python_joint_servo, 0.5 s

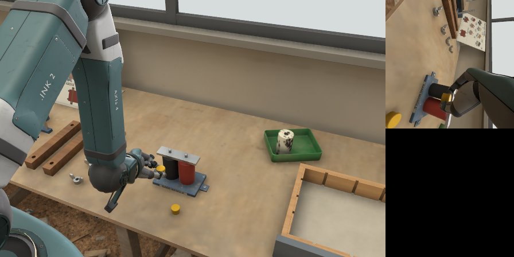R joints -8 54 136 -67 -61, 511 38 104, 58 -45 -68, 62 79 0, 8, tips 15 30 124, 15 62 125, 7 43 65. Torso joints 778. Camera -24 -341 737, 71 36 -61, 44 -90 -2
arm.servo_j([-0.132, 0.937, 2.377, -1.172, -1.063])
arm.gripper.move(0.008)
arm.move_thumb(0.015, 0.030, 0.124)
arm.move_index(0.015, 0.062, 0.125)
arm.move_middle(0.007, 0.043, 0.065)
torso.move(0.778)

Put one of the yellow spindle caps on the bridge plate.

arm.servo_j([-0.041, 0.838, 2.225, -0.921, -1.064])
arm.gripper.move(0.000)
arm.move_thumb(0.016, 0.040, 0.121)
arm.move_index(0.017, 0.051, 0.122)
arm.move_middle(0.007, 0.044, 0.063)
